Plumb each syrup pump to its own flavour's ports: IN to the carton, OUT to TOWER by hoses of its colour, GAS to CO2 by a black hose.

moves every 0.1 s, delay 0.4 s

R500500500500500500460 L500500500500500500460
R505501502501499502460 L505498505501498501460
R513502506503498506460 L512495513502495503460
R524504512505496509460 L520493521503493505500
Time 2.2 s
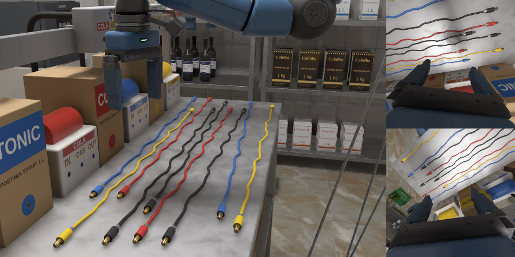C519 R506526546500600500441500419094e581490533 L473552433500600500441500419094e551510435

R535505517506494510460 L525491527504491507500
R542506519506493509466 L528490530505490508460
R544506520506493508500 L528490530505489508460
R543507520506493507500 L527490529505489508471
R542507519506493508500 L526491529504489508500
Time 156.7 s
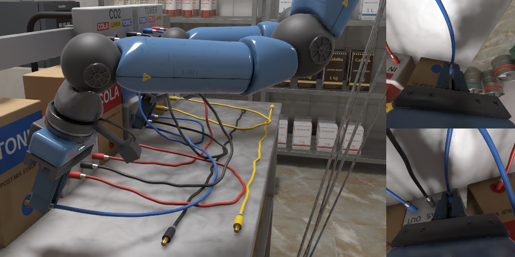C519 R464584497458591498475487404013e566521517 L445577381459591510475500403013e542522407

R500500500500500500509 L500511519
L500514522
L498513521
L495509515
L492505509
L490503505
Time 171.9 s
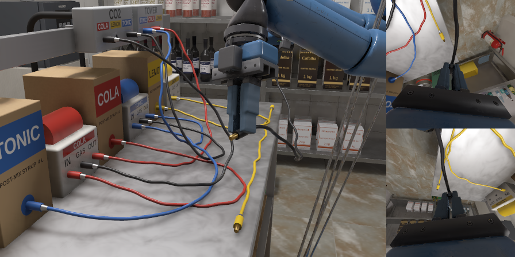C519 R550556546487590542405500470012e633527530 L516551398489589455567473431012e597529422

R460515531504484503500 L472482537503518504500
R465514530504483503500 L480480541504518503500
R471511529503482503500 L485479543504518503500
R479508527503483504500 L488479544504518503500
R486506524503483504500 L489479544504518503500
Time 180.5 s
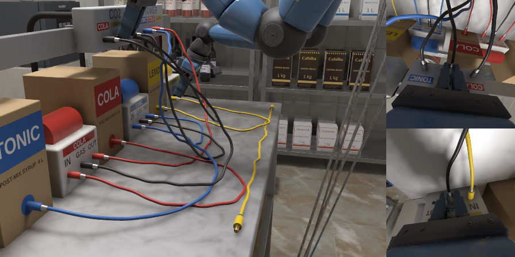C519 R487584584459590511475500403021e581527540 L461526481459591511474500403012e541520444

L482500505501500504500
L480500505
L479500505502500506500
hold
hold
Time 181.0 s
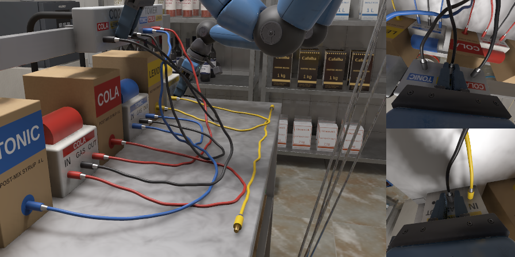C519 R487584584458590511475500403021e581527540 L460526481460591510475500403012e539519444

L487500503501500503500
L494500501501500502500
L498500500500500501500
L501500500
hold
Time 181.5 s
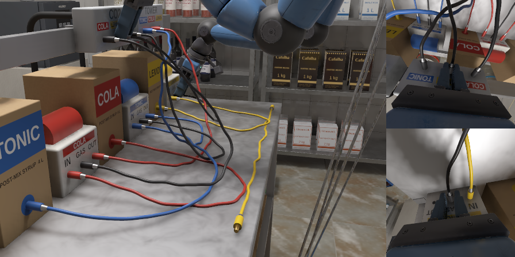C519 R487584584458590511475500403021e581527540 L460526481460591511475500403012e539519444

hold
hold
hold
L500500500500500500510
L500500500500500500509
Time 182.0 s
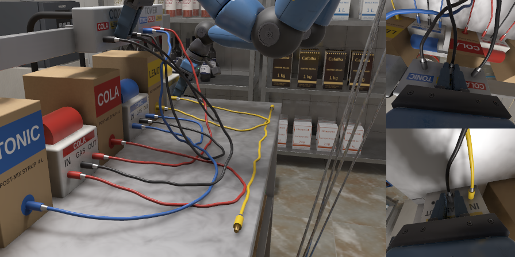C519 R486585584459591511475500403021e581527540 L460526481459591510475500403012e540520444

hold
hold
hold
hold
hold
hold
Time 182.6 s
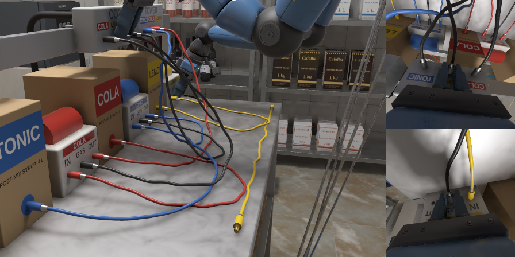C519 R486585584459590511475500403021e581527540 L460526481459591510475500403021e540520444

R505491499 L505490499502500503500
R510483497500501500500 L511481497504499507500
R519482496500506500500 L521481493505494508500
R527485495500512500500 L531485489505489508500
R529489495500515500500 L536490486505486507500
R528492496500516500500 L535496483506484505500
R527494497500517500500 L532503479505482501500
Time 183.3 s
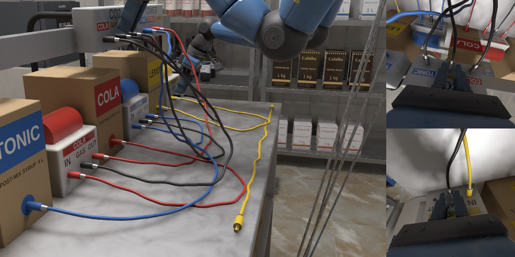C519 R491579583459591512471500404021e585528538 L464520480451586513479503402021e545522442

R527495496500517499500 L530508475503482499500
R527495496500517499500 L526513470502482499500
R528494496500516500500 L522517466502482498500
R528494496500516500500 L519519463501482497500
R528494496500517500500 L517521462500482497500
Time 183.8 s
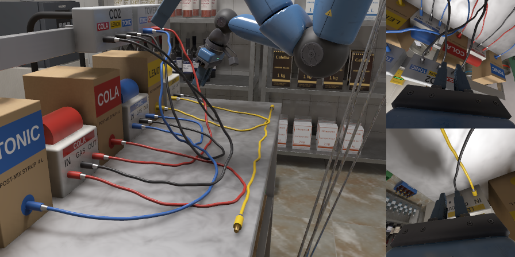C519 R507574581465591524443500418021e598531531 L483519470442582504509511401021e562529435

R528495496500517500500 L516523462500482497500
R528495496500517500500 L515523461500482496500
R527495496500517500500 L515522462500482495500
R528495496500516499500 L516522463499482494500
R528494495500516499500 L516523463499483495500
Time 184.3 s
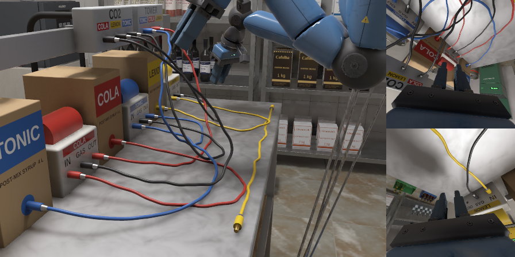C519 R522571579475591534419500441021e609531526 L494530449448584486543512411021e577531424

R528494495500517500500 L516522462499483496500
R529495495500517500500 L516521463500483495500
R528495495500517500500 L516521464500483494500
R528495495500517500500 L516522464499482495500
R528495495500516499500 L516523464500482496500
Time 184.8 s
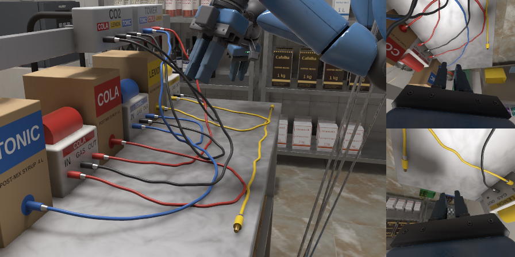C519 R538568577487591540405500470021e618530522 L503543428463588471571506430021e589530418

R528497495500516499500 L516523464500483495500
R528499495500517500500 L517524466501484494500
R528504495500517500500 L516528469502485493500
R527511495500516500500 L514533473502486492500
R519524496500511500500 L507537482500491498500
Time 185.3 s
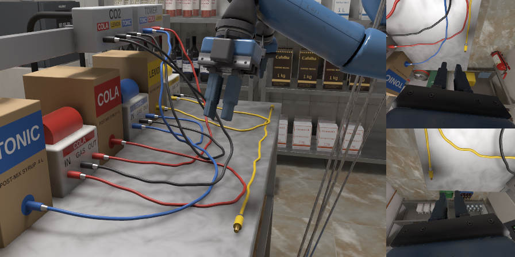C519 R554566574501591542400500502021e626528519 L513555408484591462591498458021e596529420

R508533498500505499500 L501538491497496505500
R503528500 L500531497496499508500
R500518500 L499520500497500507500
R500509500 L499509501499500504500
hold
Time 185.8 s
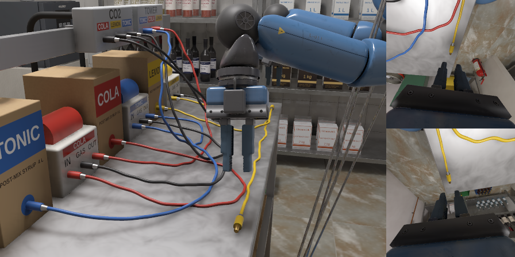C519 R566575572511590541403500525021e632526515 L518575395497592462597494478021e599529424

L500500500
hold
R500500500
hold
hold
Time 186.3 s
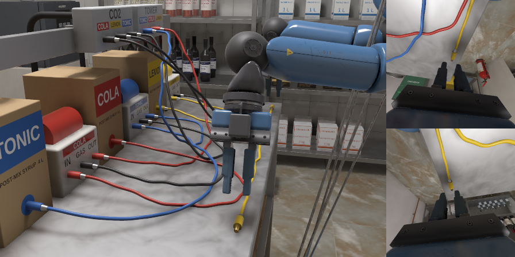C519 R566580572511590541403500525021e632526515 L518580395491591459598500478021e603528424

hold
hold
R501499500
R501498500
R501499499
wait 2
R499513503 L502513499499502500500
R499526506500501501500 L505526499499503501500
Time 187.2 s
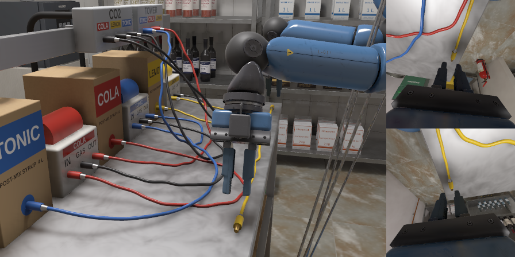C519 R566580572511591541403500525021e633526515 L518580395491591459598500478021e603528424

R499524504 L504525500500502501500
R499517501500500500500 L501517500500501500500
R500513500 L500512500
R500509500 L500509500
R500504499 L500505500
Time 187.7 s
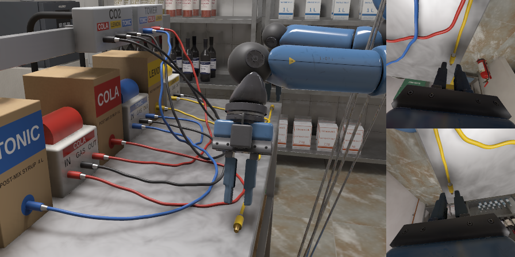C519 R566587573511591541403500526021e631526515 L519587395490591459597500476021e605527424

hold
R501500500
hold
R500500500499500500479 L500500500500500500479
hold
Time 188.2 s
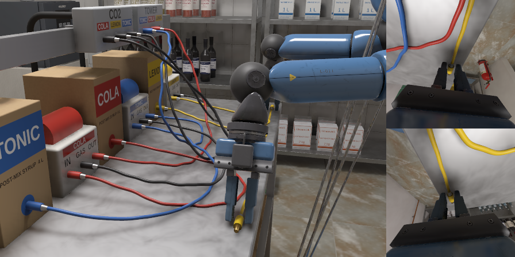C519 R566592573511591541403500526021e631527515 L519593395490590459597500475021e604527424

hold
hold
hold
hold
hold
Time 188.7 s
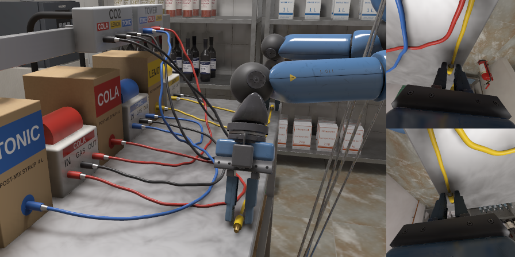C519 R566593573511591540403500526021e630527515 L519593395490590459597500475013e604527424

hold
R501490500500499499500 L502489500501501496500
R503479499500498498500 L504478500502502491500
R504470498499496497500 L506472500503504487500
R506464497499495495500 L508469501503505484500
R508465497499493493500 L509469500501507484500
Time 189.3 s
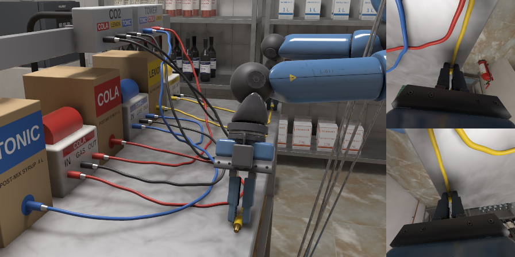C519 R566591573511591540403501525012e631527515 L520591395491591459597498474012e604527424

R510469496499491492500 L510471499500509485500
R508471493499489493500 L510470502496511491500
R505472490500488494500 L510468506493514498500
R501473485500488496500 L509469512494515504500
R495474481500487499500 L507470519497515508500
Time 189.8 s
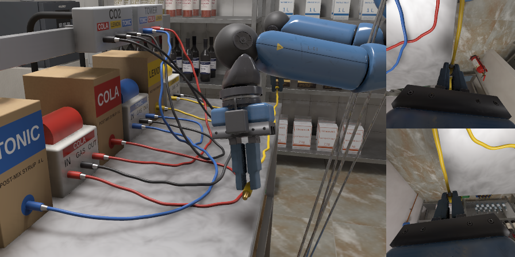C519 R570573571515590540401511513012e633526514 L524574395511592462589474463012e596529424

R490477480500486501500 L504473527500515509500
R486481482499486502500 L502476533502515508500
R483486489499487503500 L498479538504515508500
R480491497499487503500 L494481542505514508500
R479496505499486503500 L491483546506514507500
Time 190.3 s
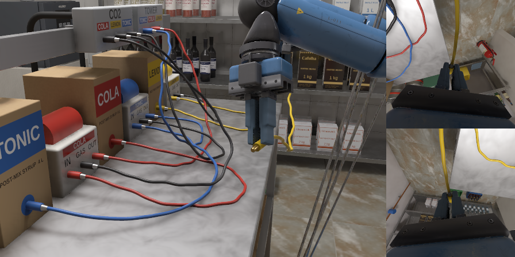C519 R569558563509589544402516488012e639524520 L528557404492588454577476441012e608526417

R478501511499486502500 L488485550506514507500
R477505517499486502500 L487487552507513507500
R476507522499486502500 L486488552508513506500
R475509525499486502500 L486489553507513505500
R475510526499486501500 L487489554507513504500
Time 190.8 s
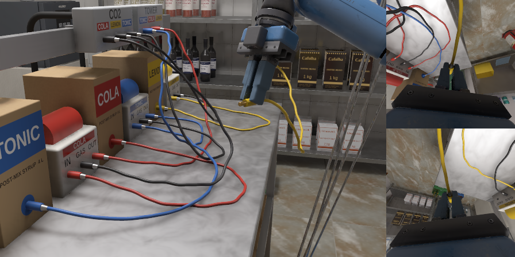C519 R558554562493590543408511463012e636526520 L525547428468589467560492421012e604526405

R475511526500486501500 L487488554507513503500
R475510525499486502500 L487488554507513502500
R476510525499486502500 L488488554507513502500
R476510525499486501500 L488487553507513502500
R476510524499486501500 L489487552506514501500
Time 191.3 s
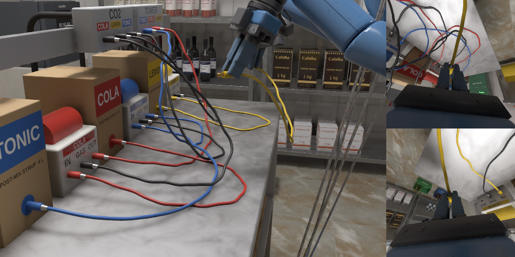C519 R544559575480591537421508439012e623529518 L517540457454588488539508408012e588530411

R477509523499486501500 L489488552505514499500
R479508522499486501500 L489488552504513499500
R480507520499486501500 L490487552504513499500
R483505516499486501500 L491487552504513498500
R486503513498486500500 L491487552504513497500
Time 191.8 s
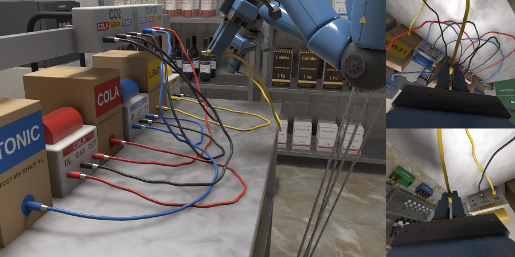C519 R530565589469591528441504420012e609531524 L511534486452587510514519403012e575531428

R488501508498486500500 L490487551505513498500
R487502505499487501500 L489488550507513499500
R481507506499491500500 L486489547507511499500
R474513507499494500500 L481490542505510499500
R471516507 L472493533504507499500
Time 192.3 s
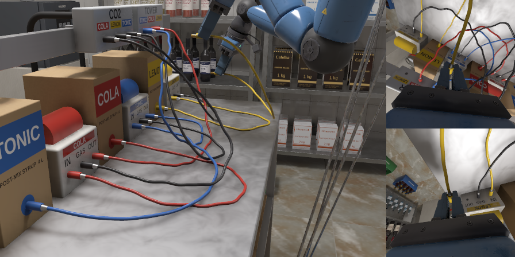C519 R521568597462591515465501406012e599531534 L505527516460587527491526404012e562526448

R473515507 L466496522503504500500
R479511505 L471498512
R487507503 L481499505
R495502501 L491499501
hold
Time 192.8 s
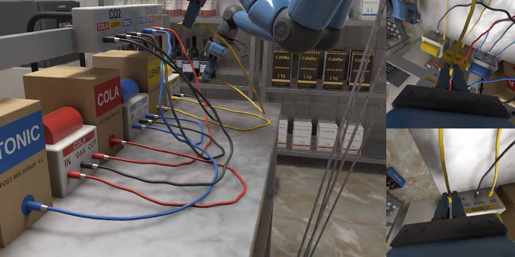C519 R507575601460591510474500403012e589528542 L492522537466585541476534409012e551518460

hold
hold
hold
hold
L500500499
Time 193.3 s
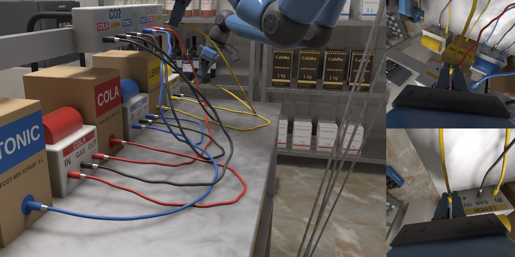C519 R504577602460591510474500403012e587528543 L487522538466585541476534409012e548516462

R499500498
R494505492
R489511486
R487513484
R487512485
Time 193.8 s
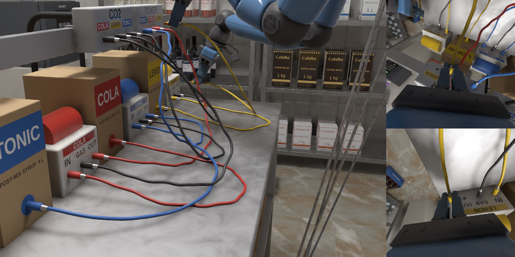C519 R503577602460591510474500403012e587528543 L486522538466585541476534409012e548516462

R487509490
R488505497
R489503501
R490502502
R489500503501500501500
